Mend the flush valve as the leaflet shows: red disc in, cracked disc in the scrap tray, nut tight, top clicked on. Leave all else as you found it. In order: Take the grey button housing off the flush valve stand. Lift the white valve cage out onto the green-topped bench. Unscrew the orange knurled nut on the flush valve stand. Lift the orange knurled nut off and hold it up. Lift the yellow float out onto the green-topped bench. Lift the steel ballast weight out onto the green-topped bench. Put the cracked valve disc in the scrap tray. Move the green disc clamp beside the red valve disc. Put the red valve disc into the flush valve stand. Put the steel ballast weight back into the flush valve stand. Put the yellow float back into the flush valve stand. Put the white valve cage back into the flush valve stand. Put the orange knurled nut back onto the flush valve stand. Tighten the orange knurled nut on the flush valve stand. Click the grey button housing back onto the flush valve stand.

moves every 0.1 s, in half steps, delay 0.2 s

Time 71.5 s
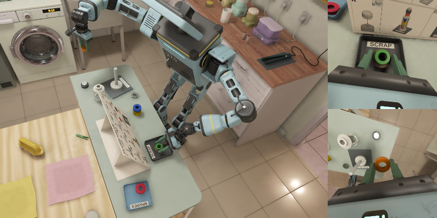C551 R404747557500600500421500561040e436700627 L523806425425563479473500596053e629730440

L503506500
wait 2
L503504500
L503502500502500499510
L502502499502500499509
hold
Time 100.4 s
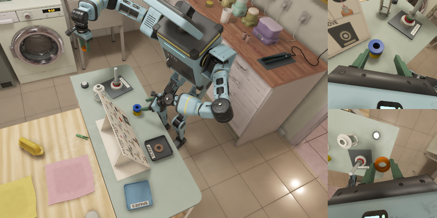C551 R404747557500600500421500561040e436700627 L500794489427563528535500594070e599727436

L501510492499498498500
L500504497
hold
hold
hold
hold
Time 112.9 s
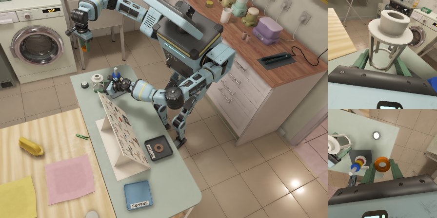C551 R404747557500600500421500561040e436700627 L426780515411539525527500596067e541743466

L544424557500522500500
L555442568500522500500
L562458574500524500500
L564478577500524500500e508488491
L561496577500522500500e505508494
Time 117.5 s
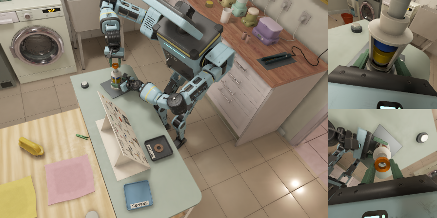C551 R451764543500600500400500498040e434700617 L450798544424539553557500582067e546754466

R500524500
R500524500
R500522500
R500512500
hold
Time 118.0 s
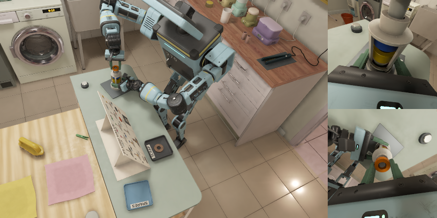C551 R451771543500600500400500497040e433703616 L450798544424539553557500582067e546754466

hold
R500502500500546500500 L501504502
R500504500500594500500e500498500
R500502500500608500500 L500504500
R500500500500608500500
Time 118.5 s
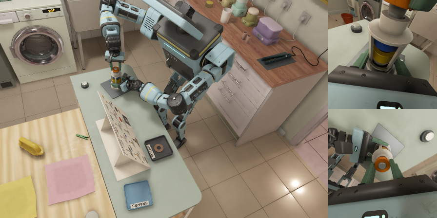C551 R451772543500600500402500521040e433702616 L450798545424539553557500582067e546754466

R500500500500608500500e503490498
R500500500500610500500
R498500501500610500500e501496502
R498500501500610500500
R498500501500610500500
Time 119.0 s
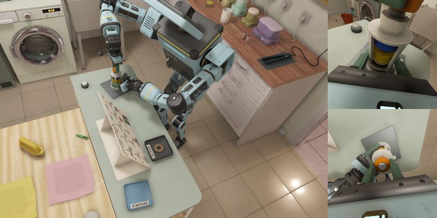C551 R451772543500600500468500595040e434700616 L450798545424539553557501582067e546754466

R498500501500610500500e503492498
R498500501500608500500
R498500501500608500500
R498500501500610500500e503490498
R498500501500610500500
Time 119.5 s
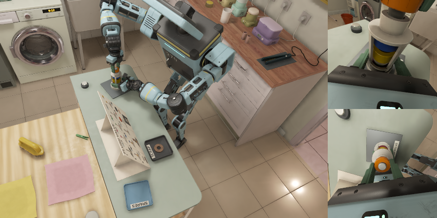C551 R451772543500600499566500575040e435697615 L450798545424539553557501582067e546754466

R498500501502608499500
R498500501502608499500e503490498
R498500501500610500500
R498500501500610500500
R498500501502610499500e504492495
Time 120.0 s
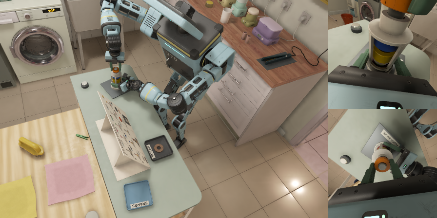C551 R451772543500600500598500482040e436694615 L450798545424539553557501582067e546754466

R498500501502610499500
R498500501500608500500
R500500503500610500500
R500500503500610500500e506486498
R500500503500608500500
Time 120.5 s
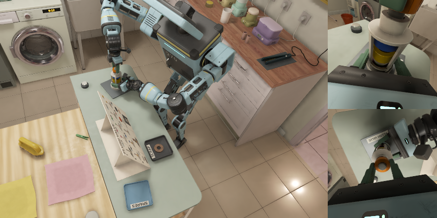C551 R451772543500600500544500410040e437691614 L450798545424539553557501582067e546754466

R498500501500610500500
R500500500500610500500e508484494
R500500500500608500500
R498500501500602500500
R498500501500564500500
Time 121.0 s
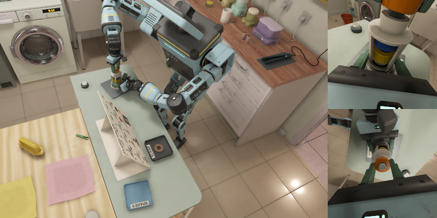C551 R451773543500600500436500423040e439686612 L450798545424539553557501582067e546754466

hold
hold
R500500500500500500500
hold
hold
R498500501500500500510
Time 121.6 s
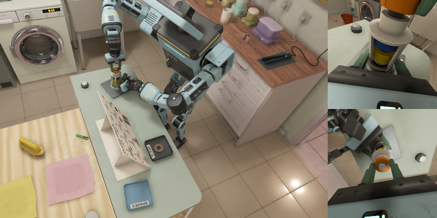C551 R451773543500600500412500453040e440684611 L450798545424539553557501582067e546754466

hold
hold
R500500500
R500500500500492500500
R500500500500452500500
R500502500500410500500
